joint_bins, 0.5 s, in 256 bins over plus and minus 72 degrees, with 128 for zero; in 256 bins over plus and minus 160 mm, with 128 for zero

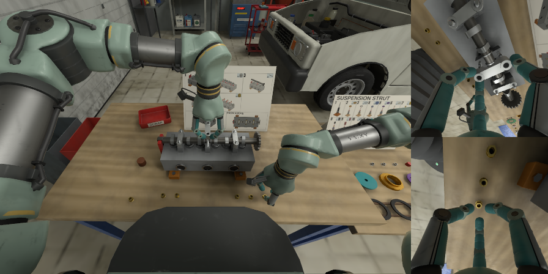R joints 99 49 -121 141 -130 83 -92, 319 -217 893, 0 0 -100, 95 -32 0, 24, tips 0 -20 147, 17 10 147, -17 10 147. L joints 109 12 -101 97 -102 97 52, 454 -10 1047, -1 0 -100, 100 -2 -1, 49, tips 0 67 147, 13 -7 148, -14 -7 148. Torso joints 385. Base. Head 0 48. Camera 106 -2 1418, 67 0 -75, 0 -100 0

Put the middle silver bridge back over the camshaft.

128 128 128 128 128 128 128 43 128 128 128 128 128 128 128 128 128 128 128 128 128 128 128 128 62 128 128 128 128 128 128 128 128 128 128 128 128 128 128 128
